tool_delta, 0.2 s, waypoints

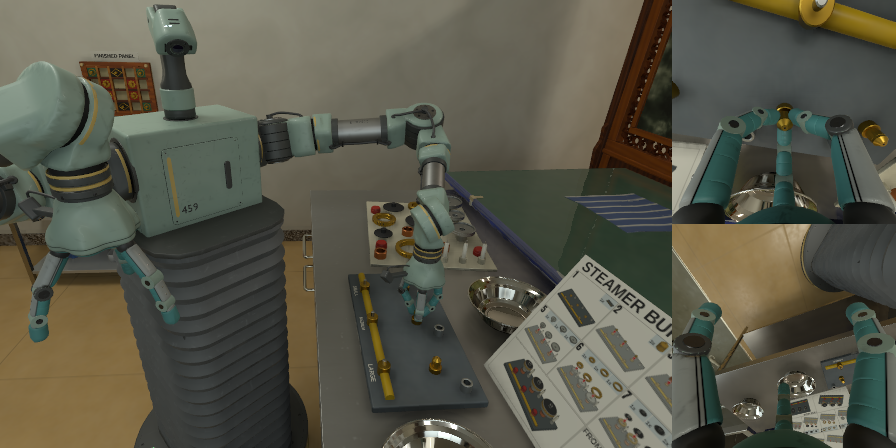R -274 324 410, 0 100 0, 72 0 69, 142, tips 0 -82 147, 71 41 147, -71 41 147. L 204 592 728, 0 100 0, -73 0 68, 11, tips 0 15 146, 11 -7 146, -12 -6 146. Base. Camera 641, 1 45 89, 100 -2 0

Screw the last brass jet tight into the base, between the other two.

R500500500 L501500500500500500508t500504500i503498500m497498500 B500500500
